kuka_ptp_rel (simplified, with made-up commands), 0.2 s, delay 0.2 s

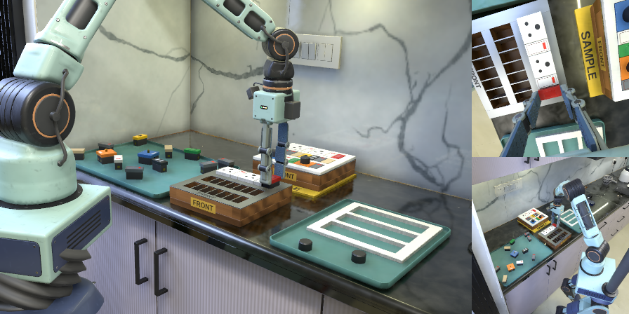R joints 21 33 -38 101 25 54 48, 353 -374 76, 0 0 -100, 89 -45 0, 43. Torso joints 333. Base. Camera -719 -489 421, 94 18 -28, 19 -98 3

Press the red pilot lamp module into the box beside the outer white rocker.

PTP_REL {A1 0.28, A2 0.72, A3 0.48, A4 0.40, A5 0.55, A6 -1.02, A7 -0.36}
GRIP(33.5)
